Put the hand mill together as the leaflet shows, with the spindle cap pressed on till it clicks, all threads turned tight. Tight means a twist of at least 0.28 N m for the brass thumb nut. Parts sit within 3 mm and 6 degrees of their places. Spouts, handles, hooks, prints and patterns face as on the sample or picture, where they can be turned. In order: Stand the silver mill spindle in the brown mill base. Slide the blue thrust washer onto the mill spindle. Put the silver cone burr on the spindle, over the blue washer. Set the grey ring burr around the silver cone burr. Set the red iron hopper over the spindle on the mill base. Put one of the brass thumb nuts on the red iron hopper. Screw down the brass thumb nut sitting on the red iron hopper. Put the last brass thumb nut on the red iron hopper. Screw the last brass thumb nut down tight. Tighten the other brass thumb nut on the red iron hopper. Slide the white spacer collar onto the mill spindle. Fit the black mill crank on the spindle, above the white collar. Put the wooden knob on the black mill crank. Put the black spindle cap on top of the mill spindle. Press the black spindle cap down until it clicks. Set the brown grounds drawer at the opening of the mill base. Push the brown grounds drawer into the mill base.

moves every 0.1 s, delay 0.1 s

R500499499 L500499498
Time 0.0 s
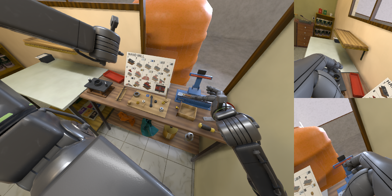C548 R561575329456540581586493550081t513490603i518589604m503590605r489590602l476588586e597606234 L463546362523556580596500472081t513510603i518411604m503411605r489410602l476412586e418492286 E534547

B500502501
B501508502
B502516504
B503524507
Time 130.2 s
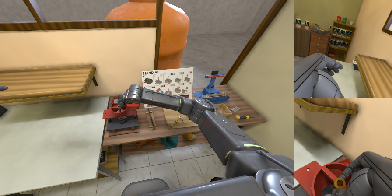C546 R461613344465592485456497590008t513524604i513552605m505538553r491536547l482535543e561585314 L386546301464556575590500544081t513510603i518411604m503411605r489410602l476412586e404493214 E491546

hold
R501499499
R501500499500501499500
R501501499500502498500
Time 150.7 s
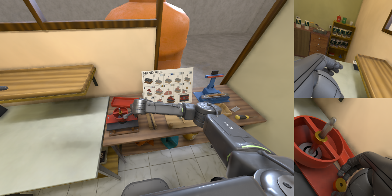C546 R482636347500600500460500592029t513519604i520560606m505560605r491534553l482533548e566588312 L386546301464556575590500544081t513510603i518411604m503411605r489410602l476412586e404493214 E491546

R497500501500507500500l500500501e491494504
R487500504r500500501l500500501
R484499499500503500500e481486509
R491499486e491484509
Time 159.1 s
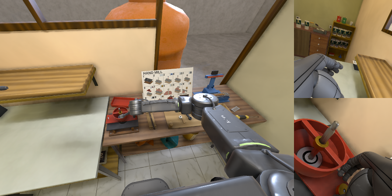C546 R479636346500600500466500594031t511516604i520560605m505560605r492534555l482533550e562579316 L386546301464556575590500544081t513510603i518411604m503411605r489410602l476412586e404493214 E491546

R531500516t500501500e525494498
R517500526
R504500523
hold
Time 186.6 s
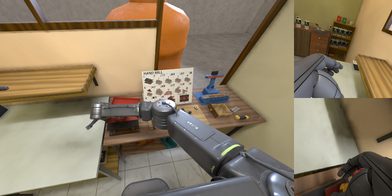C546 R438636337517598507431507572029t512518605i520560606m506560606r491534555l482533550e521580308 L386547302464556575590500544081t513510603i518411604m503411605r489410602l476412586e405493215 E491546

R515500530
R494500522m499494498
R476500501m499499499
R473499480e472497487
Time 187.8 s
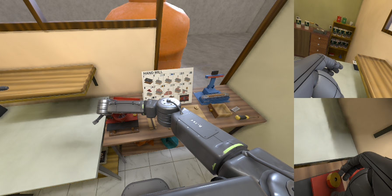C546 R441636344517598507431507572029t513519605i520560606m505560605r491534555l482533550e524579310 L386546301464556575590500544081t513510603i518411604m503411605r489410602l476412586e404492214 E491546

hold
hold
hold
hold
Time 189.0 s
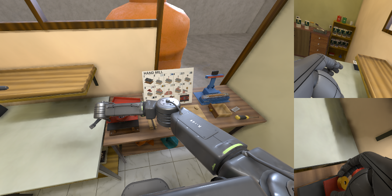C546 R441636339517598508430506571031t514519605i520562606m506564606r491534555l482533550e525579310 L386546302464556575590500544081t513510603i518411604m503411605r489410602l476412586e405492215 E491546

R482500510t499499500
R471499488
R482499472
R500498468t504504500e505500503
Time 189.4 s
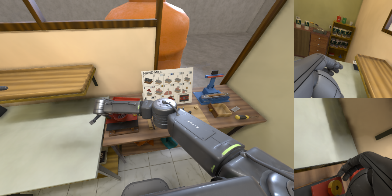C546 R436636340517598507430507571035t509513605i520560606m505560605r491534555l482533550e518579307 L386546301464556575590500544081t513510603i518411604m503411605r489410602l476412586e404493214 E491546

R521499488t505507500e524501512
R533500511t501502500e530499515
R521500527
R502500528
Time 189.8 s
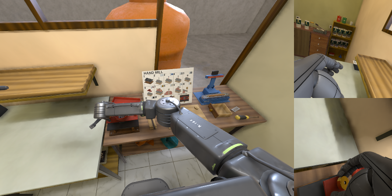C546 R441636339517598508430507571032t513519605i520562606m506564606r491534555l482533550e524579310 L386546302464556575590500544081t513510603i518411604m503411605r489410602l476412586e405492215 E491546

R482499510
R471499488
R482499472
R500499468
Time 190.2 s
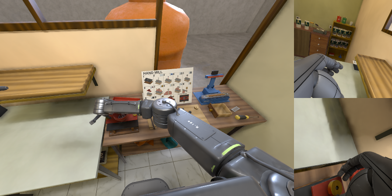C546 R437636342518598507431507572035t508513605i520560606m505560605r491534555l482533550e520578308 L386546301464556575590500544081t513510603i518411604m503411605r489410602l476412586e404493214 E491546

R521499488t505507499
R533500511t502502500e530499515
R521499527t500501500
R502500529
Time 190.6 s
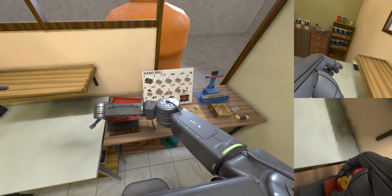C546 R442636340517598508430507571032t513519605i520563606m505562606r491534555l482533550e526579310 L386547302464556575590500544081t513510603i518411604m503411605r489410602l476412586e405492215 E491546

R482500510
R471499488
R482499472
R500498468t505503500
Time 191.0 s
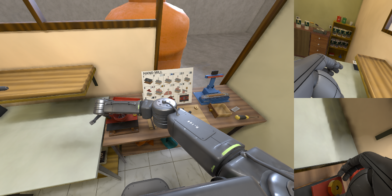C546 R436637340517598507430507572034t508513605i520560606m505560605r491534555l482533550e518579307 L386546301464556575590500544081t513510603i518411604m503411605r489410602l476412586e404493214 E491546

R521499488t506506499
R532499511t502502500e530499515
R521500527
R502500529t499500500
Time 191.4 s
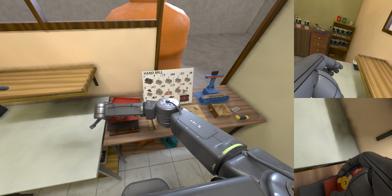C546 R441636339517598508430506571032t514519605i520562606m506564606r491534555l482533550e524580310 L386547302464556575590500544081t513510603i518411604m503411605r489410602l476412586e405492215 E491546

R482500510
R471499488
R482499472
R500498468
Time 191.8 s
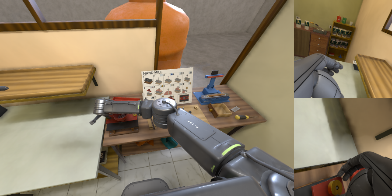C546 R437637342518598507431507572034t508513605i520560606m505560605r491534555l482533550e520578308 L386546301464556575590500544081t513510603i518411604m503411605r489410602l476412586e404493214 E491546

R521499488t505506500
R532499511t502502500e530499515
R521500527
R502500529t499500500
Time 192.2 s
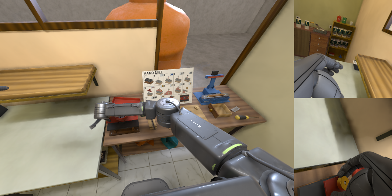C546 R442636340517598508430507571031t513519605i520563606m505562606r491534555l482533550e526579311 L386546302464556575590500544081t513510603i518411604m503411605r489410602l476412586e405492215 E491546

R482500510
R471499488
R482499472
R500499468t505503500
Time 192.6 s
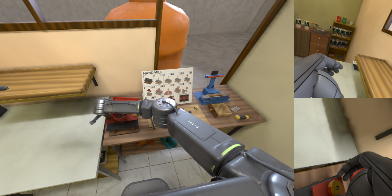C546 R436637341517598507431507572034t508513605i520560606m505560605r491534555l482533550e518578307 L386546301464556575590500544081t513510603i518411604m503411605r489410602l476412586e404493214 E491546

R521499488t506507500
R532500511t502502500e530499515
R521499527
R504500531
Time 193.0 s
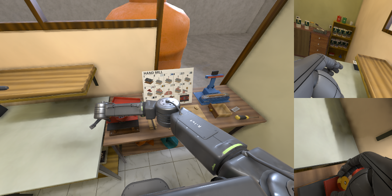C546 R441636339517598508430506571032t513519605i520562606m506564606r491534555l482533550e524579310 L386546302464556575590500544081t513510603i518411604m503411605r489410602l476412586e405492215 E491546

R495500522
Rt499500500
R496499504
Ri500501500
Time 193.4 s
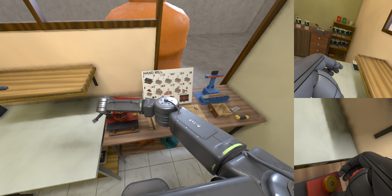C546 R440636345517598507431507572028t513519605i520559605m505560605r491534555l482533550e522578309 L386546301464556575590500544081t513510603i518411604m503411605r489410602l476412586e405492214 E491546

hold
hold
R489500487
R480500475
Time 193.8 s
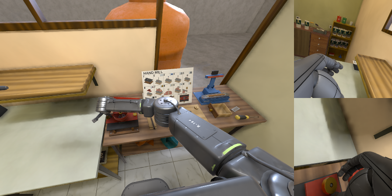C546 R440636346517598507431507572029t512518605i520560605m505560605r491534555l482533550e521578309 L386546301464556575590500544081t513510603i518411604m503411605r489410602l476412586e405492214 E491546

R486499466
R501498466t507502500
R520498486t509507500
R532499510t503503500e530499515
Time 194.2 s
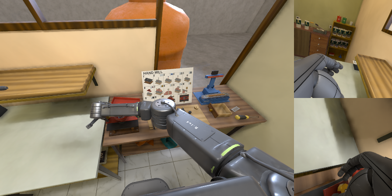C546 R437636337517598507430507571030t512517605i520560605m505560605r491534555l482533550e519579308 L386546301464556575590500544081t513510603i518411604m503411605r489410602l476412586e405493214 E491546

R521500527500501500500t500501500e513495508
R502500529
R482500511t499499500
R471500488i500499500
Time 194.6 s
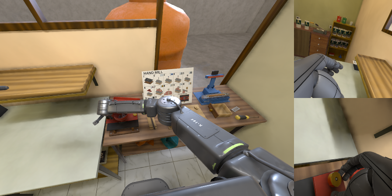C546 R441637344517598507431507572028t513519605i520560605m505560605r491534555l482533550e524578310 L386546302464556575590500544081t513510603i518411604m503411605r489410602l476412586e404492214 E491546

R482500472
R500499468
R521499487t506507499
R533499511t502503500i500501500
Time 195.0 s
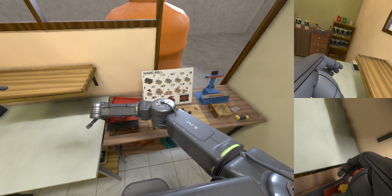C546 R437637337518598507431507572030t512517605i520560605m505560605r491534555l482533550e519578308 L386546301464556575590500544081t513510603i518411604m503411605r489410602l476412586e405493215 E491546

R522499527t500501500
R503500529
R482500511500500500500i499497500e472494489
R471500488
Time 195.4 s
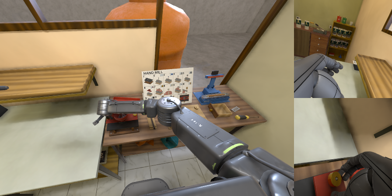C546 R441637344517598507431507572029t513519605i520560605m505560605r491534555l482533550e524579310 L386546302464556575590500544081t513510603i518411604m503411605r489410602l476412586e404492215 E491546

R482500472
R500499468
R521499488t506507500
R533499511t502502500
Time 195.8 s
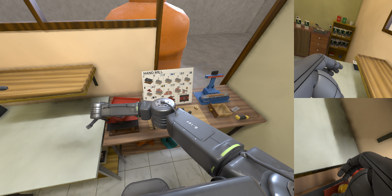C546 R437637337517598508431506572030t512517605i520560606m505560605r491534555l482533550e519578308 L386546301464556575590500544081t513510603i518411604m503411605r489410602l476412586e405493215 E491546

R521499527
R502500529t499500500
R482501511
R472501488
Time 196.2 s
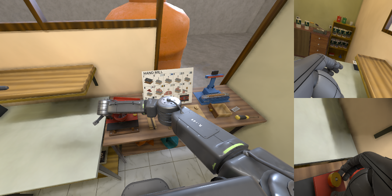C546 R440637344517598507431506572028t513519605i520558605m505560605r491534555l482533550e522578309 L386546302464556575590500544081t513510603i518411604m503411605r489410602l476412586e404492215 E491546

R482500472e485500492
R500499468t505503500i500501500e505500503
R521498488t506507499
R533499511t502502500
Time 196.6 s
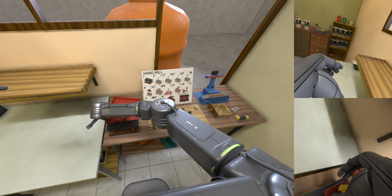C546 R437637337517598508431506572030t512517605i520560605m505560605r491534555l482533550e519578308 L386546301464556575590500544081t513510603i518411604m503411605r489410602l476412586e405493215 E491546

R522499527
R502500528
R482501511
R471500488
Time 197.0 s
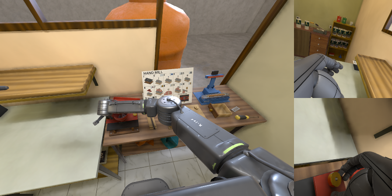C546 R441637344517598507431506572029t513519605i520559605m505560605r491534555l482533550e524578311 L386546302464556575590500544081t513510603i518411604m503411605r489410602l476412586e404492215 E491546

R482500472
R500499469
R521499488t504507499e524500512
R533499511t501502499
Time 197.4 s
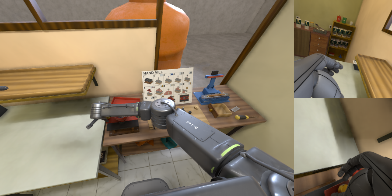C546 R437637337517598508431507572030t512517605i520560605m505560605r491534555l482533550e519579308 L386546302464556575590500544081t513510603i518411604m503411605r489410602l476412586e405493215 E491546

R522499527
R502499528
R483501511
R472500488
